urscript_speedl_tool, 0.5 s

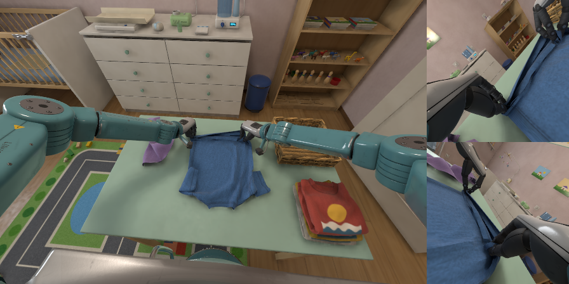R 136 569 467, -15 97 21, -53 -26 81, 0, tips 15 39 126, 21 52 126, 4 54 127. L -98 572 488, 8 98 20, -34 22 -92, 0, tips 15 -40 125, 22 -53 126, 5 -50 126. Base. Camera 1378, 0 79 61, 100 0 0

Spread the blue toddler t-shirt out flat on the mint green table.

speedl(in_tool([-0.002, 0.000, 0.002, 0.02, -0.01, 0.00]), a=5) # right
rq_move(255) # right
set_thumb([-0.002, -0.018, 0.008]) # right
set_index([0.001, 0.015, 0.004]) # right
set_middle([-0.001, 0.012, 0.002]) # right
speedl(in_tool([-0.002, 0.000, 0.002, -0.01, 0.00, 0.00]), a=5) # left
rq_move(255) # left
set_thumb([-0.003, 0.017, 0.006]) # left
set_index([0.001, -0.013, 0.005]) # left
set_middle([-0.001, -0.014, 0.003]) # left
set_base([0.000, 0.000, 0.000])
